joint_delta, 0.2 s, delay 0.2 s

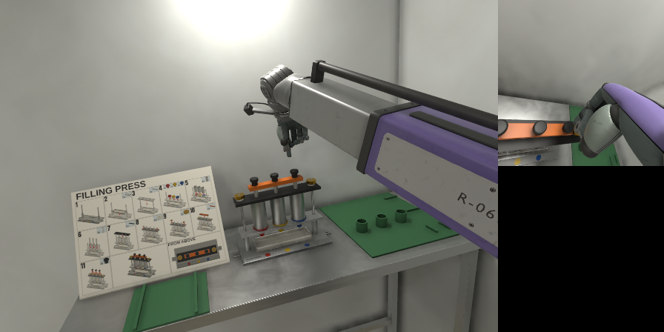R joints -17 108 177 -26 -82 44, 752 143 1149, -1 0 -100, 87 -49 -1, 0, tips 22 45 80, 18 50 119, 6 37 87, -9 31 78, -20 32 71. Torso joints 650. Base. Camera 8 356 1366, 95 -12 -29, -16 -98 -14

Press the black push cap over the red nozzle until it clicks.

R508503498501501492500t500500499i500500500m500500500r500500500l500500500 B500500500
